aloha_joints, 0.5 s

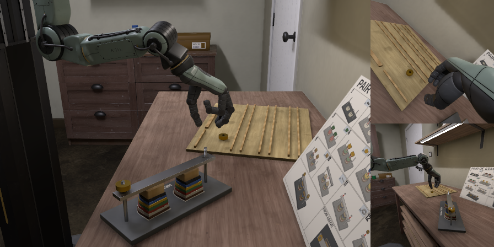R joints 10 -5 105 18 -67 -31, 531 -1 105, 0 -1 -100, 95 33 0, 35, tips 20 29 148, 30 83 150, 8 83 150, -14 48 80. Torso joints 826. Base. Camera 737 -925 452, -27 90 -35, 96 28 -2
[0.170, -0.086, 1.832, 0.315, -1.177, -0.541, 0.31, 0.020, 0.029, 0.148, 0.030, 0.083, 0.150, 0.008, 0.083, 0.150, -0.014, 0.048, 0.080, 0.826, 0.000, 0.000, 0.000]

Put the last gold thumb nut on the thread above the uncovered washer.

[0.130, 0.009, 1.699, 0.488, -1.275, -0.880, 0.31, 0.020, 0.029, 0.148, 0.030, 0.084, 0.150, 0.008, 0.083, 0.150, -0.014, 0.048, 0.080, 0.826, 0.000, 0.000, 0.000]
